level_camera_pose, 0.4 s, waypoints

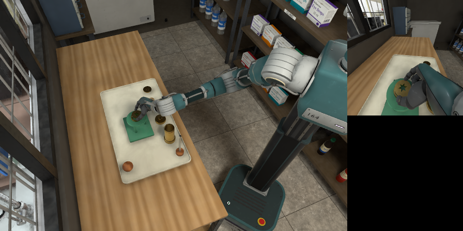R -187 955 718, -59 80 -13, -23 -1 97, 30, tips 15 15 125, 15 74 125, 6 45 62, -10 42 56, -22 42 51. Base. Camera 1861, -1 81 59, 100 1 0
R453739430441580487477499597030t500500500i500500500m500500500r500500500l500500500 B500500500

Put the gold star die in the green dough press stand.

R452741429441580487477499597015t501513499i501488498l501499501 B500499500
